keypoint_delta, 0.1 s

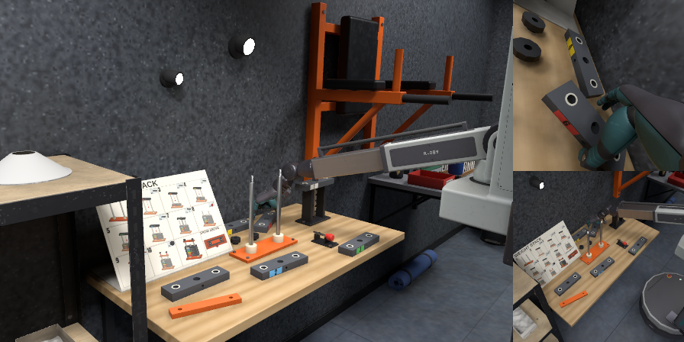R 45 555 1654, 4 98 17, -99 2 14, 83, tips 15 -2 122, 24 96 121, 7 97 123, -9 32 79, -18 32 70. Base. Camera 586, 0 21 98, 100 -2 0

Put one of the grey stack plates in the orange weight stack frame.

R500512500495501501504500500t499500500m500500500r500500499l500500501
